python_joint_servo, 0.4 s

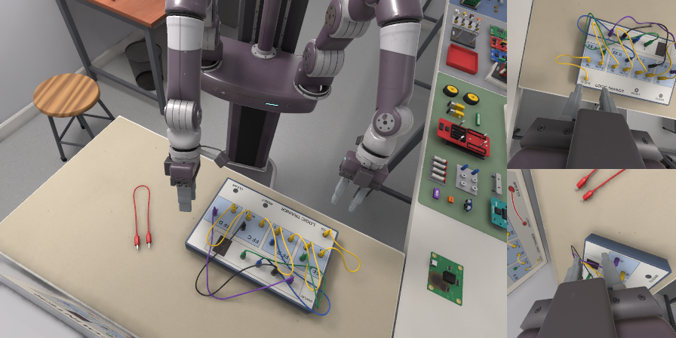R joints -12 37 -6 109 8 14 88, 558 -79 156, 43 12 -90, -89 -9 -44, 38. L joints 21 16 9 111 31 27 -59, 485 299 203, 40 -9 -91, -20 -98 1, 35. Torso joints 726. Base. Camera 860 64 806, -56 0 -83, -19 97 12
right.servo_j([-0.201, 0.646, -0.099, 1.895, 0.135, 0.241, 1.532])
right.gripper.move(0.038)
left.servo_j([0.370, 0.284, 0.160, 1.929, 0.538, 0.464, -1.022])
left.gripper.move(0.035)
torso.move(0.726)
base.move(0.000, 0.000, 0.000)

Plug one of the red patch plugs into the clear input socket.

right.servo_j([0.013, 0.899, -0.147, 1.538, 0.278, 0.513, 2.068])
left.servo_j([0.369, 0.284, 0.159, 1.929, 0.536, 0.464, -1.019])
